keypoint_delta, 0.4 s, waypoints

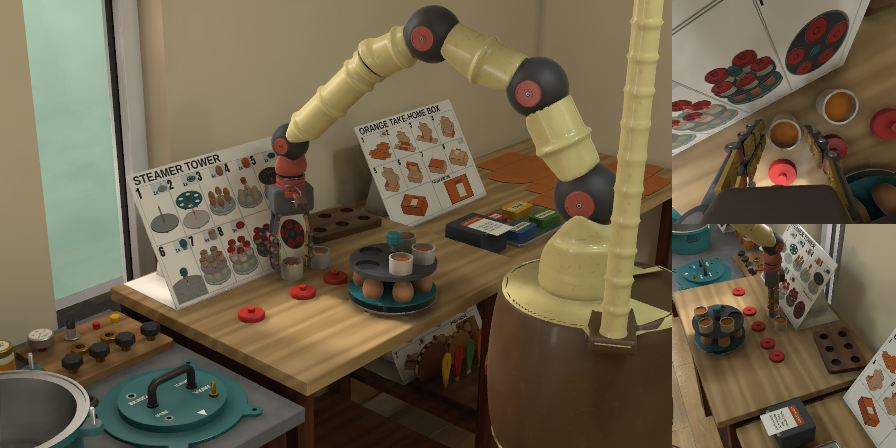R -98 887 2070, 0 100 0, 93 0 36, 61. Base. Camera 928, 0 36 93, 100 0 0

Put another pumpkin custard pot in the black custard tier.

R500500501516500505484500493 B500500500
